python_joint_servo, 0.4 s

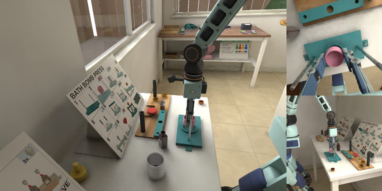R joints 37 23 9 127 -6 30 -24, 360 -181 69, 1 0 -100, 1 -100 0, 48. Torso joints 362. Base. Camera 387 431 533, 22 -83 -50, -97 -23 -5
arm.servo_j([0.649, 0.402, 0.160, 2.221, -0.113, 0.522, -0.413])
arm.gripper.move(0.048)
torso.move(0.362)
base.move(0.000, 0.000, 0.000)

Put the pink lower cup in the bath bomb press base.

arm.servo_j([0.634, 0.440, 0.144, 2.234, -0.131, 0.470, -0.398])
arm.gripper.move(0.038)
